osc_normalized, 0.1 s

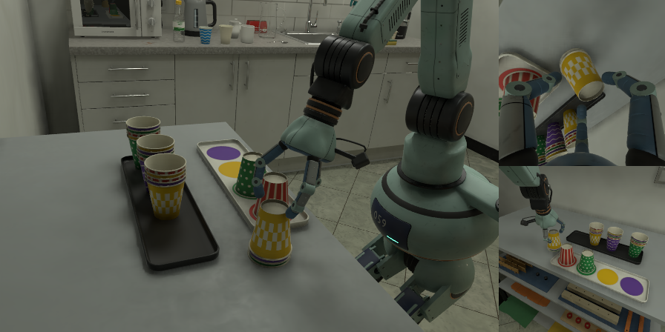R 455 157 953, 39 12 -91, 87 29 41, 69, tips 0 -43 147, 37 21 146, -37 21 146. Base. Camera 756 667 1306, -37 -82 -44, -92 38 7

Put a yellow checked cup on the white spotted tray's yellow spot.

[-0.002, -0.002, -0.033, 0.000, 0.000, 0.000, 0.15, 0.000, 0.000, 0.000, 0.000, 0.000, 0.000, 0.000, 0.000, 0.000, 0.000, 0.000, 0.000]
